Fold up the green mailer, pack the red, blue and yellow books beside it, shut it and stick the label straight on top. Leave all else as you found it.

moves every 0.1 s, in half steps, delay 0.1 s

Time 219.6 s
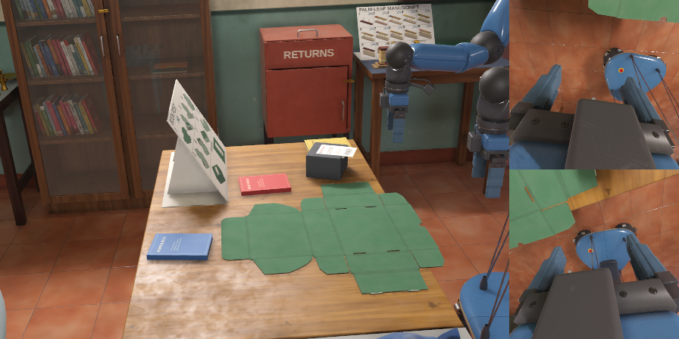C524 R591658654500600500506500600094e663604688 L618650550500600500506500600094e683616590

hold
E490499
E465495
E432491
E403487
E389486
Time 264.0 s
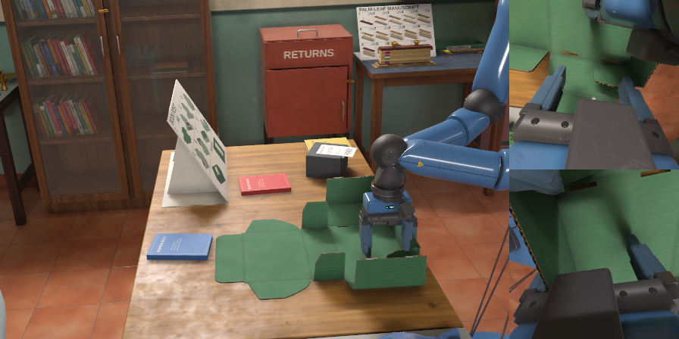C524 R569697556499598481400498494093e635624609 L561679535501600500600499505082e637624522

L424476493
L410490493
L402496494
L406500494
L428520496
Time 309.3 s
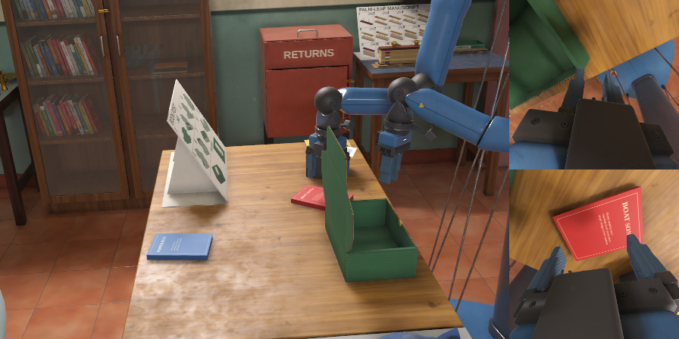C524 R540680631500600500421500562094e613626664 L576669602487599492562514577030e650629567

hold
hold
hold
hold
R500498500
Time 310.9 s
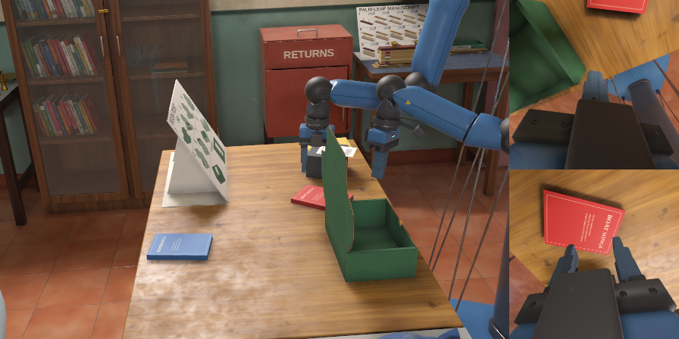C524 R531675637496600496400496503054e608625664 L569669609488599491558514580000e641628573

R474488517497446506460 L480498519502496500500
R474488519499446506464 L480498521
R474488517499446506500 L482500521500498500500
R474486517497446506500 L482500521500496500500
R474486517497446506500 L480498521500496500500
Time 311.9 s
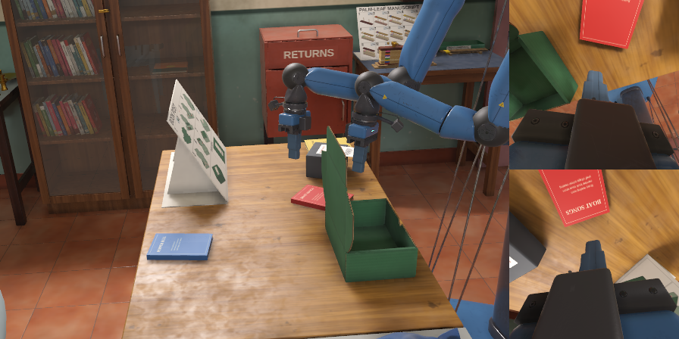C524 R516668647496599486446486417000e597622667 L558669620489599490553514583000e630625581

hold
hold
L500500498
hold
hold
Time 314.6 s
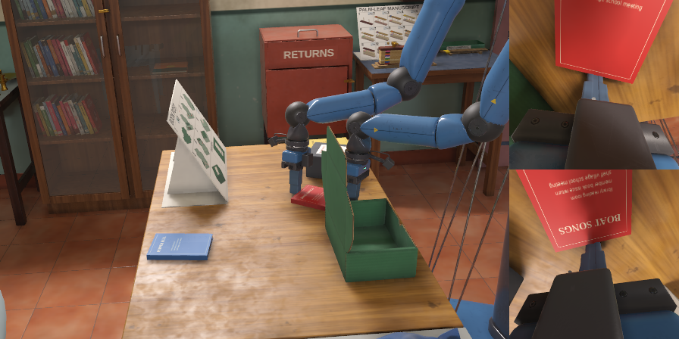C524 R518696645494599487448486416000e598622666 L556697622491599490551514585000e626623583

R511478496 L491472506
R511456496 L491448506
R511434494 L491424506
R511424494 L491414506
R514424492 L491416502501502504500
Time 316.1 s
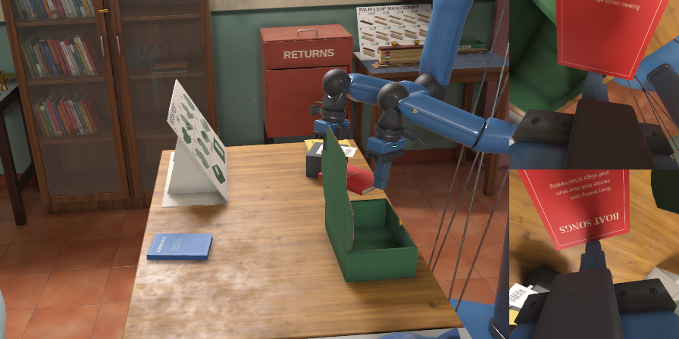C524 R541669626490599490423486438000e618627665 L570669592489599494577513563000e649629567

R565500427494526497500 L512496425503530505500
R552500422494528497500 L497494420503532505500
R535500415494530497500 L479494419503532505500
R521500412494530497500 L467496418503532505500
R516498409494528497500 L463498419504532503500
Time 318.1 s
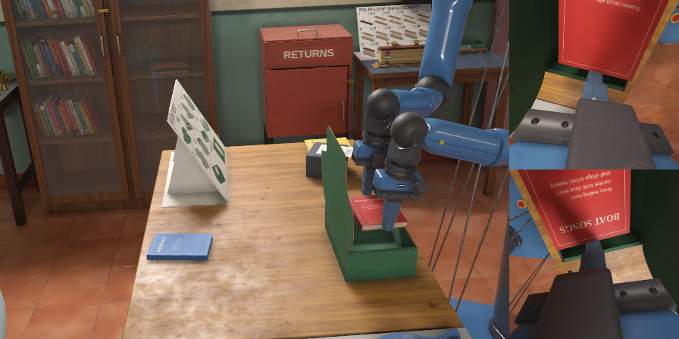C524 R559670586486599497401486491000e615624650 L562669541485599501599514509000e646628564

R492568480 L495572517
R496562479 L499568518
R500560480 L501568518
R502554480 L501564516
R500536480 L501546516
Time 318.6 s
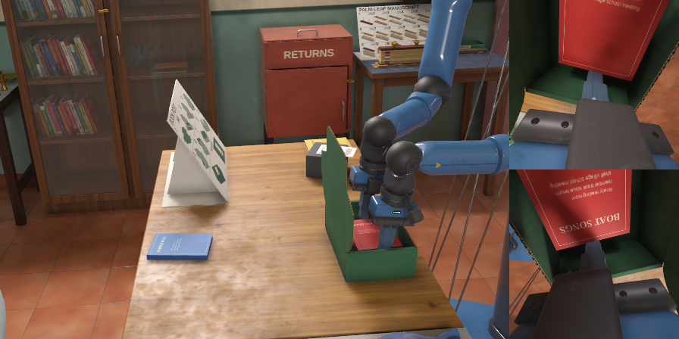C524 R558690586487599499401487491000e614624650 L561689541486599501599514509000e646628564

R500518480 L501526516
R498510479 L501518516
R500508480 L501516516
R498508487 L500512510
R497506493 L501510504
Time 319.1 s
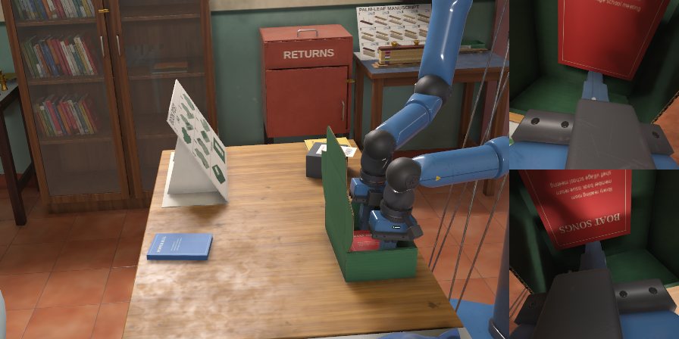C524 R558696586486599498401486491000e614624650 L562694541485599500598515509000e646628564

R496500501 L501508496
R498498508 L500500492
R500498508 L502498492
L502498498
hold
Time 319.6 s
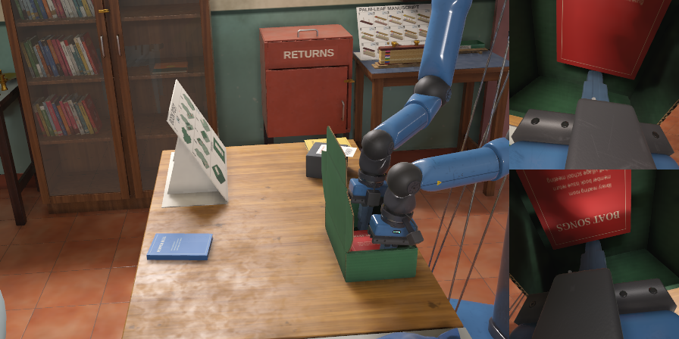C524 R557696587486599495401486491000e615625651 L562696540485599503599514509000e645628564

hold
hold
hold
hold
L500498502
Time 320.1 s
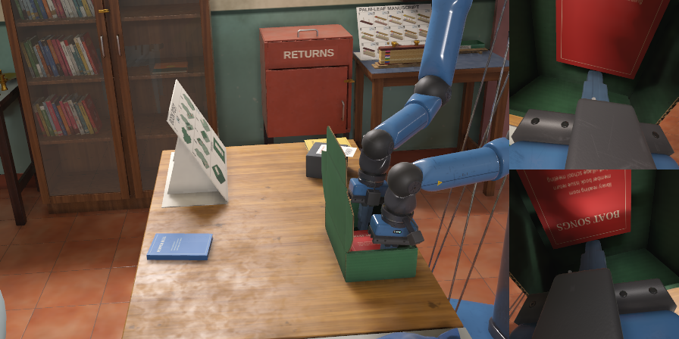C524 R557696587486599495401486491000e615625651 L562696540486599503599514509000e645628564

hold
hold
hold
R500456500 L500456500
R500410500498502500500 L498412500
R500394500 L500396500498500498500
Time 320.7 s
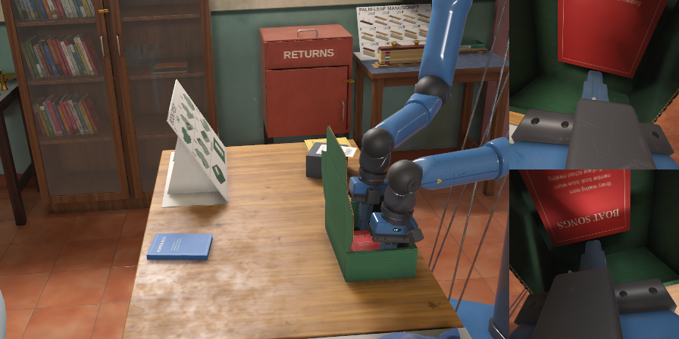C524 R557689587486599495401486491000e616625652 L561689540485599503599514509000e646628564

R499404506498504500500 L504404501
R484440540489518504500 L516440503
R471480576478534508500 L531478506
R467498596472540509500 L541492508
R465498599471542511500 L541492508
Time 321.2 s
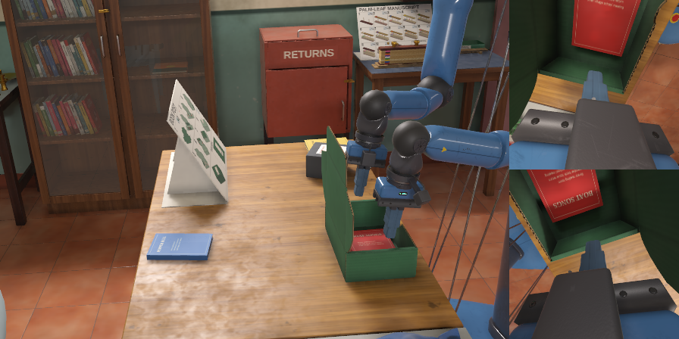C524 R554673595482598488402483507000e619627660 L565673540486599503599513509000e648629565

R455498595473542511500 L541494508
R446498587475540512500 L542496506
R434500579476538510500 L540496504
R423500573476536510500 L538496503
R416498567480534510500 L538496505
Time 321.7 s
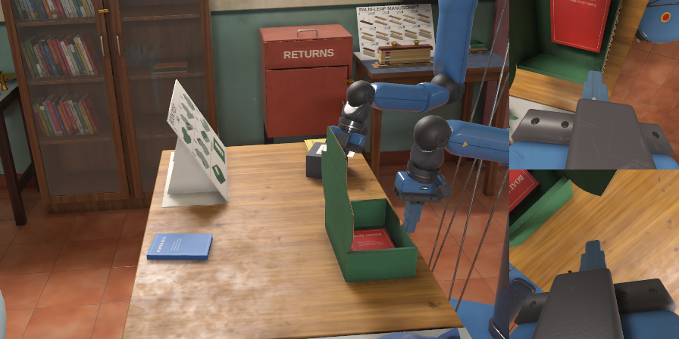C524 R538673622464589472416482551000e631629672 L577671543486599503599514509000e660628569

R411498560482532509500 L540496506
R406498553482530507500 L540494506
R403498550482528507500 L536490505
R401498548482526509500 L520486500
R400498544484526507500 L503484494
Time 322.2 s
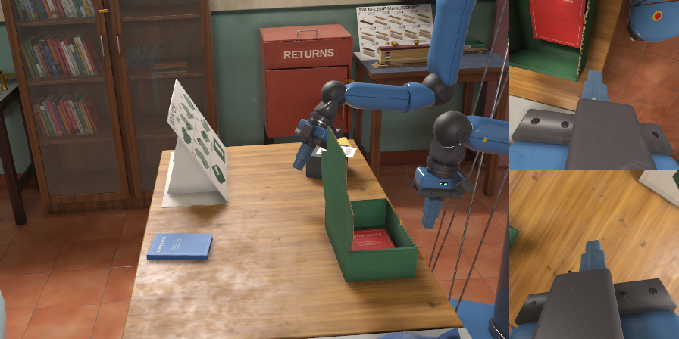C524 R513673638450581469435489575000e620628670 L588669544486599503599513509000e668627573

R400498544484526507500 L483486491
R400496544484526507500 L468488488
R401498546484526507500 L461490488
R408496541485522505500 L465492489
R444496526491514504500 L479494494
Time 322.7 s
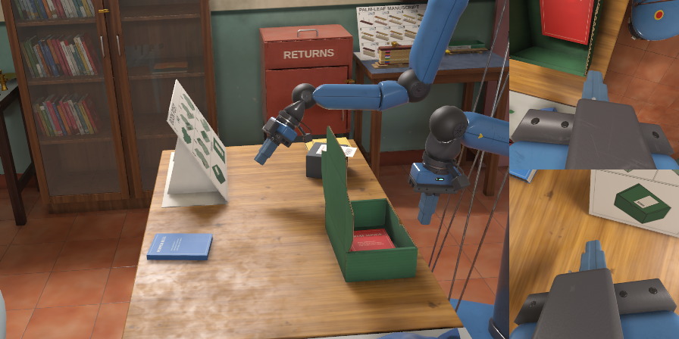C524 R486672650437572470456499590000e601623671 L581665541486599503599513509000e659628569

R480496508
hold
hold
hold
hold
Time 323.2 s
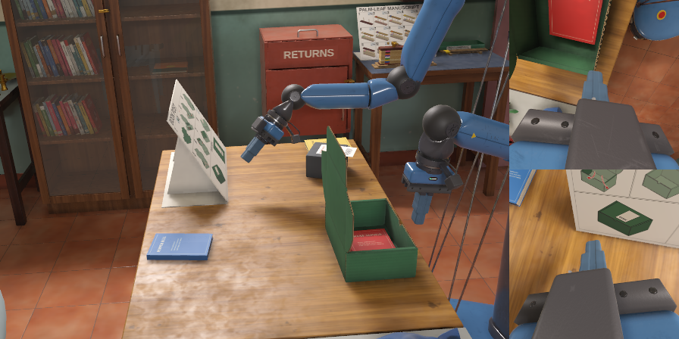C524 R482672653435570471459500591000e599623671 L579665541486599503599513509000e658628569

R498502498
R498502498
hold
hold
B500499501
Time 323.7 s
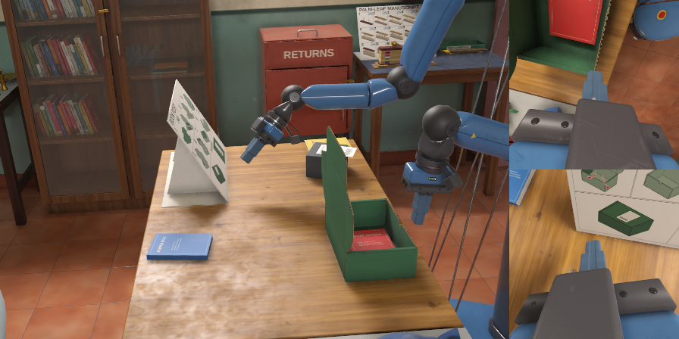C524 R481672652435571471459500591000e599623671 L579665541486599503599513509000e658628569

B504497508
B510492523
B517487538
B522483551
B527480561
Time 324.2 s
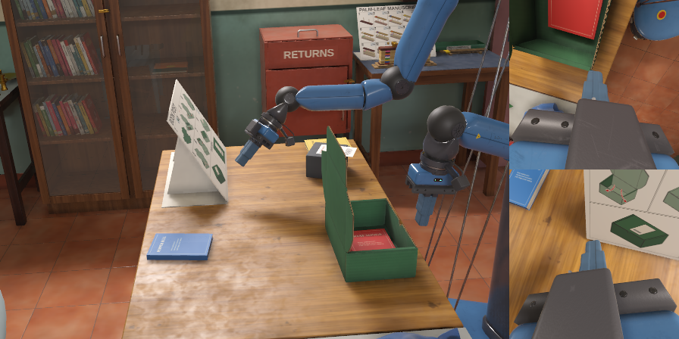C524 R476671642437570467453500588000e591623669 L581665538486599502598514515000e657628571

B530478567
B530478568
B528479565
B526481559
R503498499 B521485549
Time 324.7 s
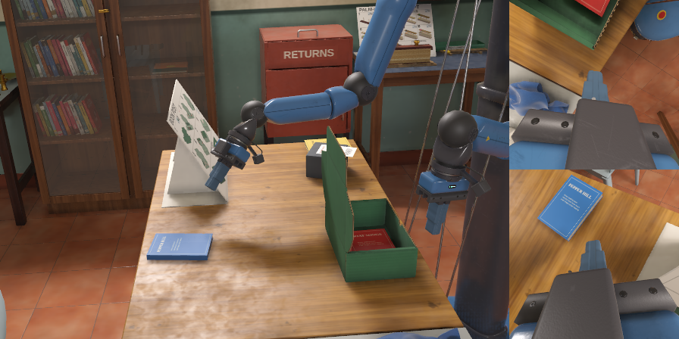C524 R458672604447571453433500574000e564623658 L585665528486599498591513539000e652628579

B515489535
B508494519
hold
hold
hold
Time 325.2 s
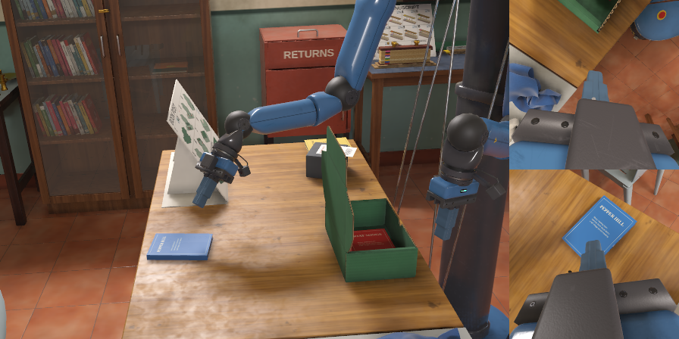C524 R453673584453571447425500566000e553623650 L588665523487599497586513549000e649628582

hold
hold
hold
hold
hold
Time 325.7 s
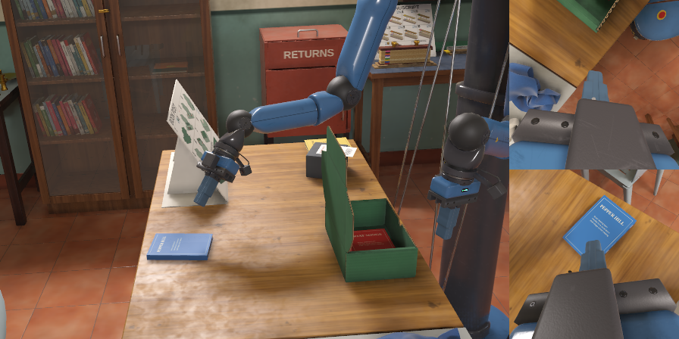C524 R453672585453571447425500567000e553623650 L588665524487599497586513549000e649628582

hold
R502498501500500500540
R500500500500500500540
R498500499500500500540
R500500500500500500540
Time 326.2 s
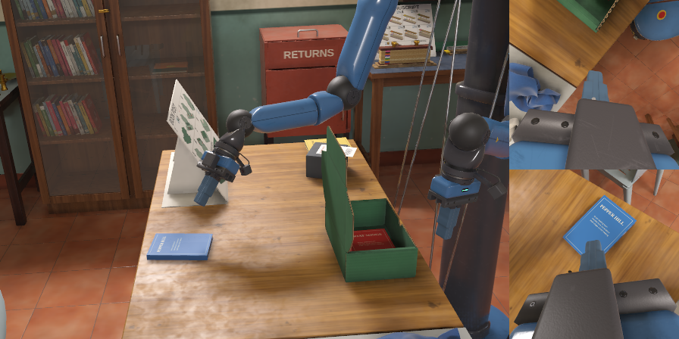C524 R454672585453570447425500567004e553623651 L589665524486599497586513549000e649628582

R500500500500500500540
R502500501500500500540
R500498500500500500540
R500498500500500500532
hold
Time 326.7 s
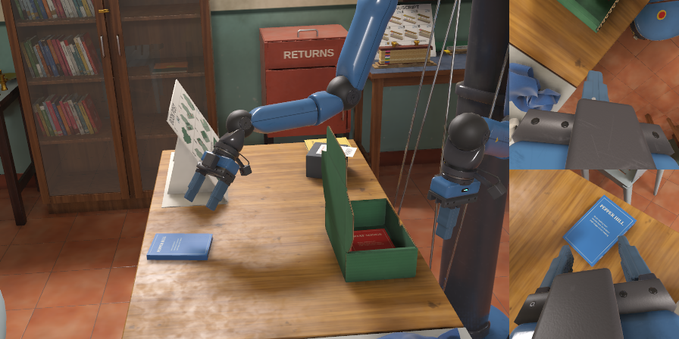C524 R453672585453571447425500567084e553623650 L589665524487599497586513549000e649628582

hold
R486514488
R459538464
R447554453
R454558460
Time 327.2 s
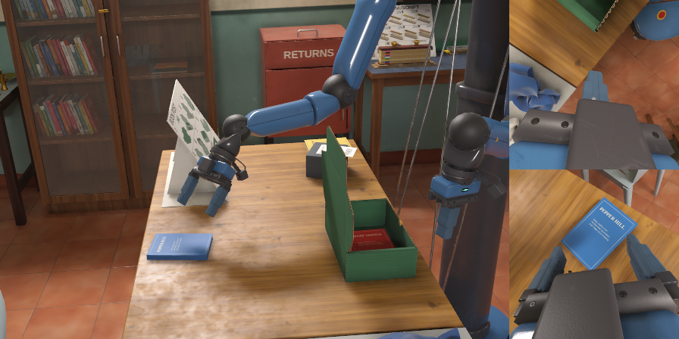C524 R448677580453570447425500566094e543617645 L589665524486599497586513549000e649628582

R468554472
R485546487
R498538499
R503528502
R507518505
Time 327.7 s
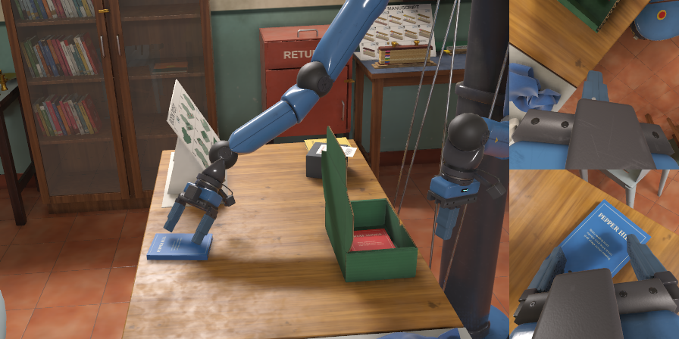C524 R442691575453570447425500566094e530607637 L588665524487599497586513549000e649628582

R518508515500504500500
R534506529501508498500
R543506536501510498500
R546506535501508498500
R546506535503508500500
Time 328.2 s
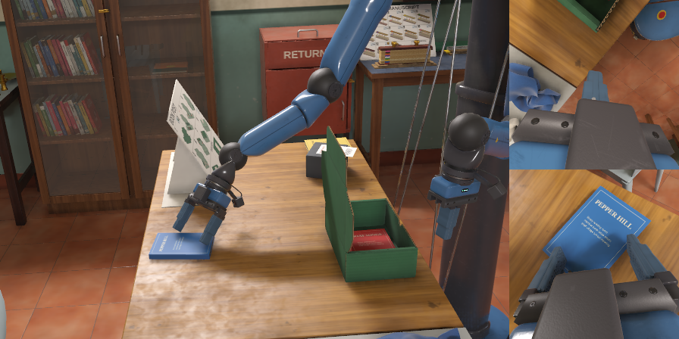C524 R449692581450570449429501571094e545618645 L589665524486599497586513549000e649628582

R543504536502508501500
R545504534502508501500
R542504534503510500500
R542504534503510500500
R540500533500508500500
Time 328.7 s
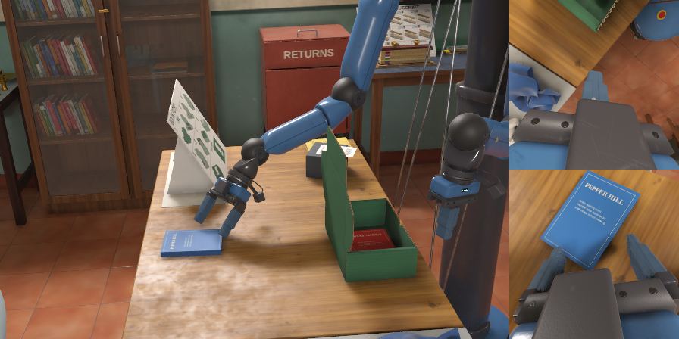C524 R460692589446570454435500576094e558625652 L589665524487599497586513549000e649628582

R543500533500508500500
R540500533500508500500
R540500533500508500500
R540500533500510500500
R543500533500510500500
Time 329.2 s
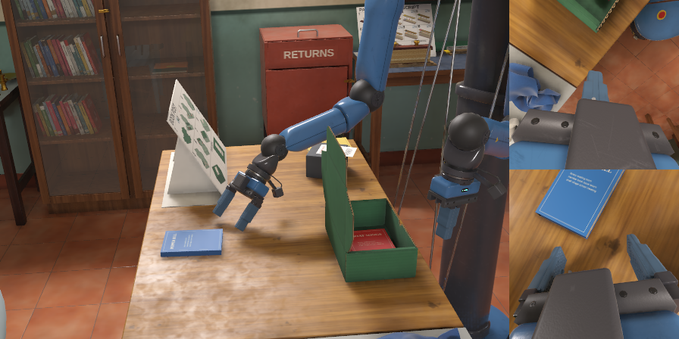C524 R471692598443571458441500581094e572628659 L589665524487599497586513549000e649628582

R541500532500508500500
R540500533500508500500
R540500533500508500500
R540502533500508500500
R541502532500510500500
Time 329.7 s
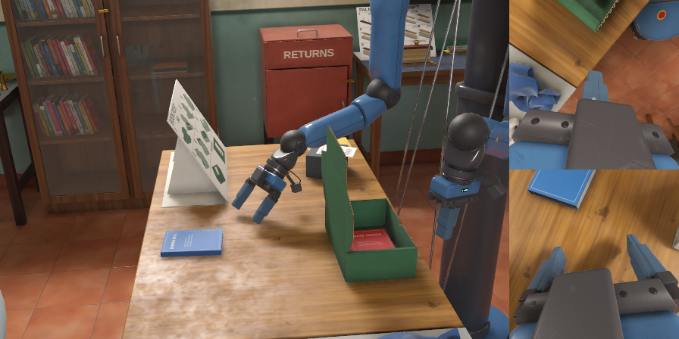C524 R484692608439571464449500586094e587628668 L589665524487599497586513549000e649628582

R543500533500510500500
R540500533500508500500
R540500533500508500500
R540500533500510500500
R541500532500508500500
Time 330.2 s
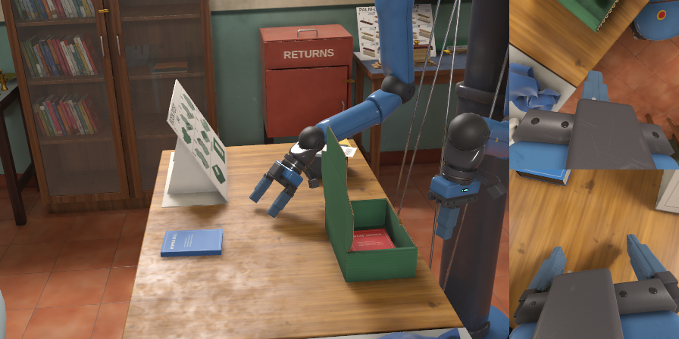C524 R494692617437571468455500590094e597627673 L589665524487599497586513549000e649628582

R541500532500508500500
R542500534500510500500
R542500534500510500500
R540500533500508500500
R541500532499508502500
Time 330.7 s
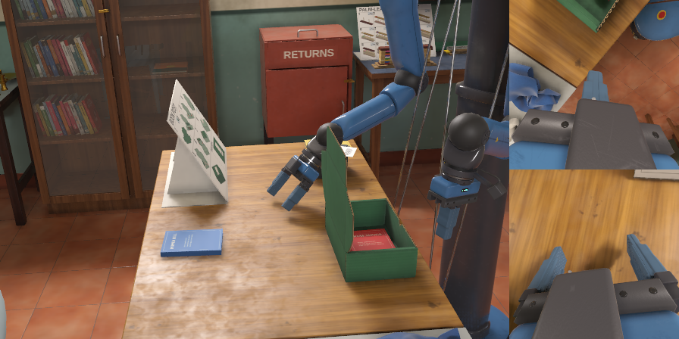C524 R506692627434571475464500593094e610622682 L589665524487599497586513549000e649628582

R541500532500508503500
R540502533502508501500
R540500533500510500500
R540500533500510500500
R542500534500508500500
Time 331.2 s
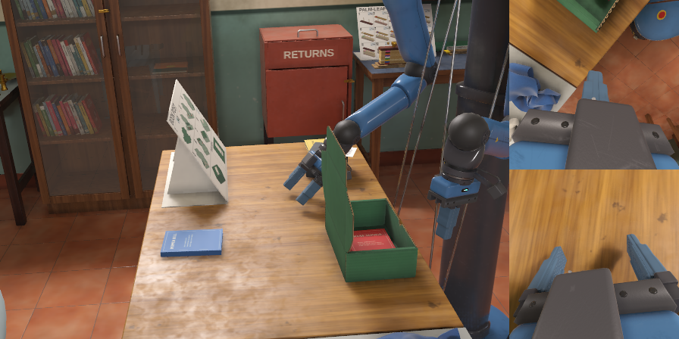C524 R518692636432570480472500596094e618617690 L589665524487599497586513549000e649628582

R537500531500508500500
R522500518
R507496505
R500480500
R498458499
